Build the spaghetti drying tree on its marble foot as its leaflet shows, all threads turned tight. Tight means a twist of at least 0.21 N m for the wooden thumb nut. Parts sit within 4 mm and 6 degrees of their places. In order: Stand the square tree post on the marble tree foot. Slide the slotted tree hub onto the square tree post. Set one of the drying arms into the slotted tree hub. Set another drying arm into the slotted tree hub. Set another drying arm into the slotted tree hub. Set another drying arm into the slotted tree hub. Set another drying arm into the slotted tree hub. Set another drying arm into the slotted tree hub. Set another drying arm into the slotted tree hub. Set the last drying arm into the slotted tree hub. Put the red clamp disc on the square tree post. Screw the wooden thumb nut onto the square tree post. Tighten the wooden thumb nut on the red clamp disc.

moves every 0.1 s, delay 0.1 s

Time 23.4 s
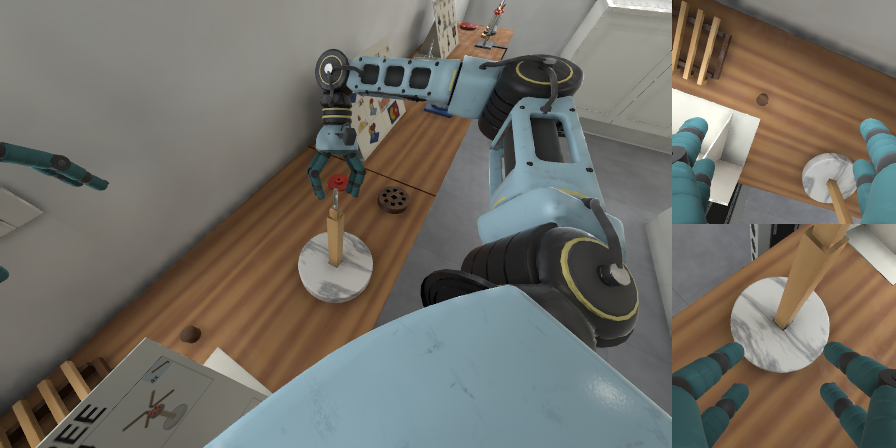C555 R498586338500590456407484467059t519462631i519538631m481538631r481462631e568533331 L411548287500600500519500598112t519566631i519434631m481434631r481566631e394506214

R487492511535482505500
R488493509529486504500
R492495506519491503500
hold
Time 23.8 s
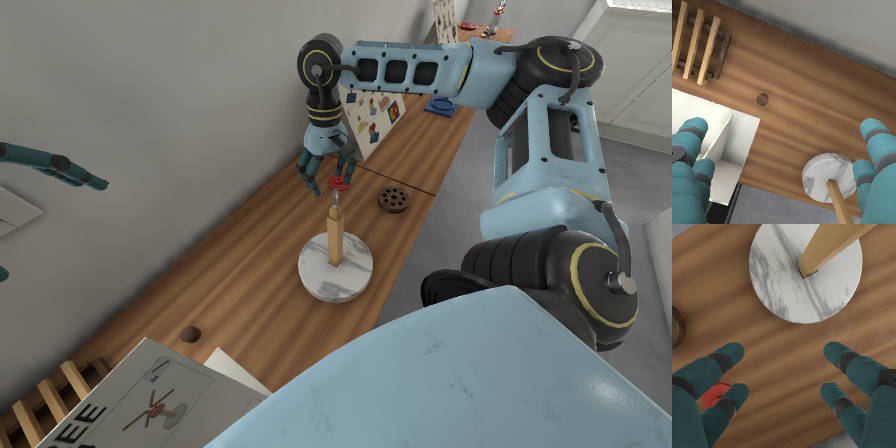C555 R494583343501600495417498445059t519462631i519538631m481538631r481462631e568530330 L411548287500600500519500598112t519566631i519434631m481434631r481566631e394506214

hold
hold
R501499499500500500500
hold
hold
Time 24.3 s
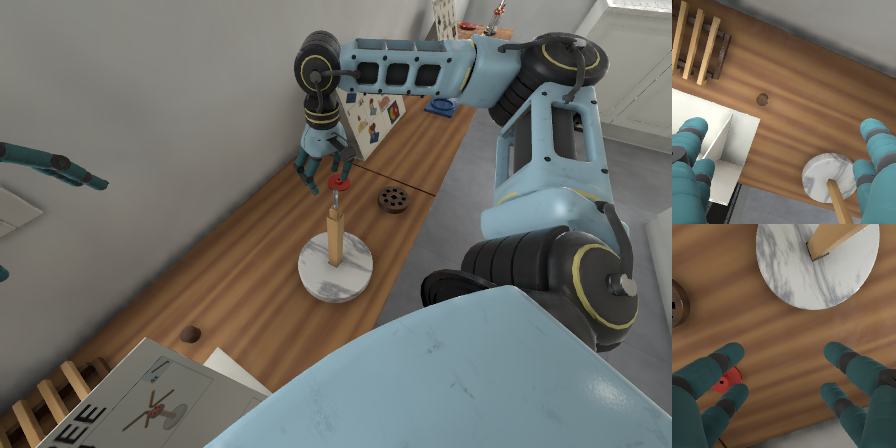C555 R493583344500600500418500443059t519462631i519538631m481538631r481462631e568529330 L411548287500600500519500598112t519566631i519434631m481434631r481566631e394506214

R500498499e499494499 L500498499
R500495499e498492500 L500494499e500496501
R500488499e499487500 L500488499e500489501
R501481498e499482500 L501482498e500482501
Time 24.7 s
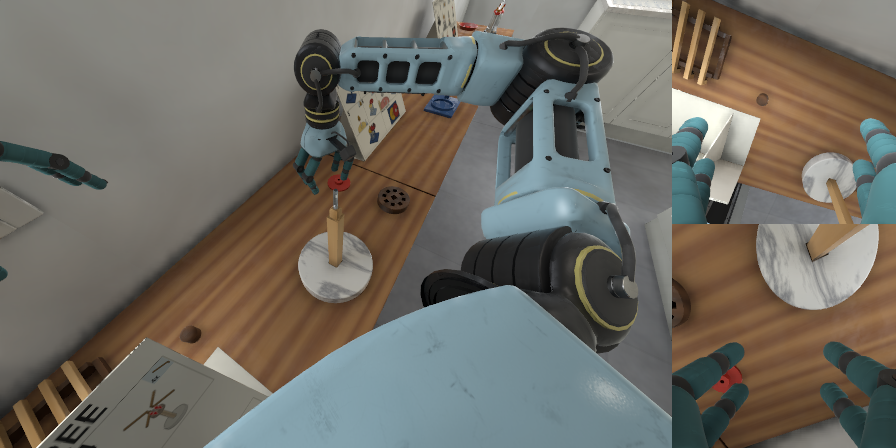C555 R493583344500600500418500443059t519462631i519538631m481538631r481462631e568529329 L411547287500600500519500598112t519566631i519434631m481434631r481566631e394506214

R501475498e499476500 L501475498e501477501
R501469499e499474500 L501470498e501474502
R500469499e498473500 L500469499e501473502
R500471499e498473501 L500471499e501473502
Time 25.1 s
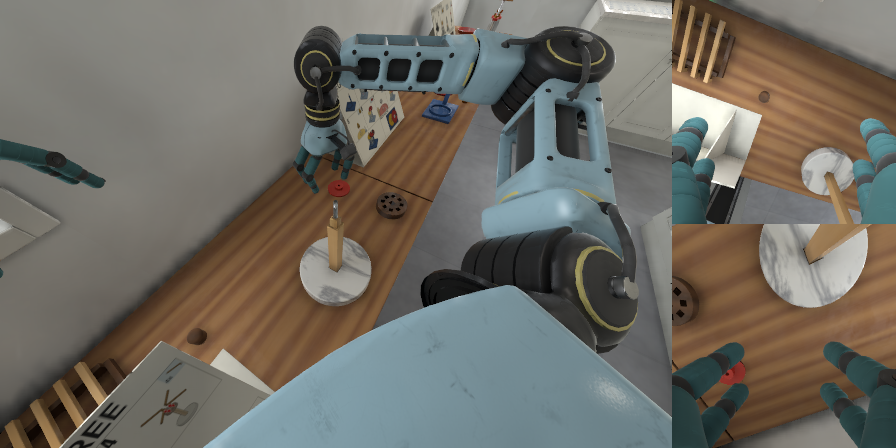C555 R493581344500600500418500443059t519462631i519538631m481538631r481462631e568528329 L411546287500600500518500598112t519566631i519434631m481434631r481566631e394506214

R500474499e498474501 L500473499e500474502
R500472499e499473500 L501472499e500473502
R500471499e499472500 L501472499e500473502
R500471499e499472500 L501472499e501473502
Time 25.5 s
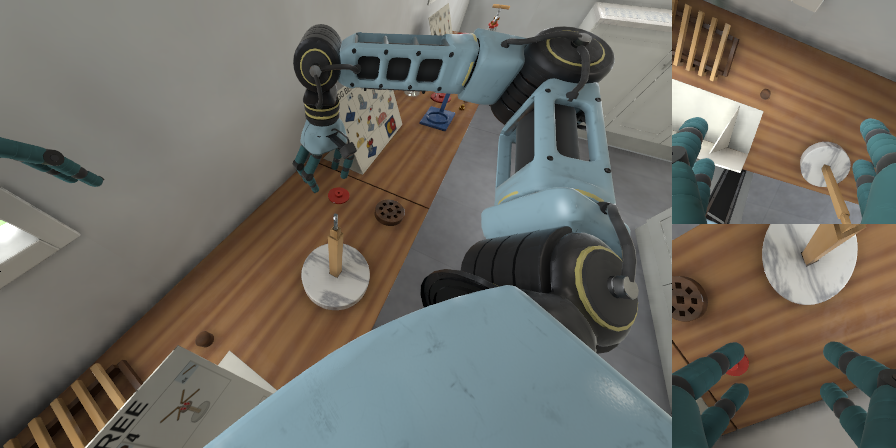C555 R493581344500600500418500443059t519462631i519538631m481538631r481462631e568528329 L411546287500600500519500598112t519566631i519434631m481434631r481566631e394506214

R500474499e499474500 L500474499e500474501
R501474499e499475501 L500474499e500474501
R501474499e499474501 L500474499e500474501
R501474499e499474500 L500474498e500474501
